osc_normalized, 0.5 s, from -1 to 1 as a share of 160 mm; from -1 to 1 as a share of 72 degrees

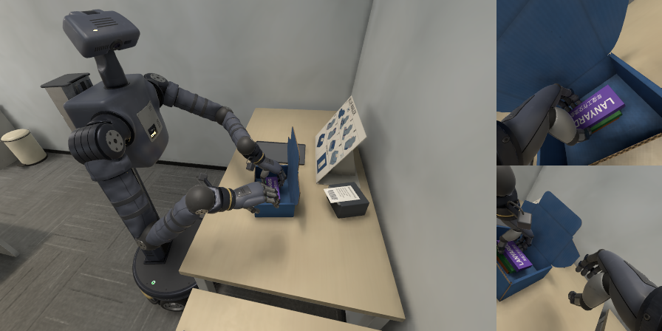R 524 -265 195, 43 18 -88, 80 37 47, 42, tips 14 18 124, 21 75 125, 4 75 125, -13 75 122, -27 77 109. L 570 -29 56, 0 0 -100, -100 2 0, 47, tips 15 -14 124, 21 -76 125, 4 -76 125, -12 -76 121, -27 -73 109. Base. Camera 513 -735 721, -5 79 -62, 100 2 -6

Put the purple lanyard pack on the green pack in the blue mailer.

[0.000, 0.000, 0.000, 0.000, 0.000, 0.000, 0.14, 0.000, 0.000, 0.000, 0.000, 0.000, 0.000, 0.000, 0.000, 0.000, 0.000, 0.000, 0.000, 0.000, 0.000, 0.000, -0.001, -0.002, -0.012, 0.000, 0.000, 0.000, 0.33, -0.008, 0.024, 0.005, 0.003, -0.009, 0.005, -0.002, -0.009, 0.005, -0.002, -0.006, 0.002, 0.000, 0.000, 0.000, 0.000, 0.000, 0.000]
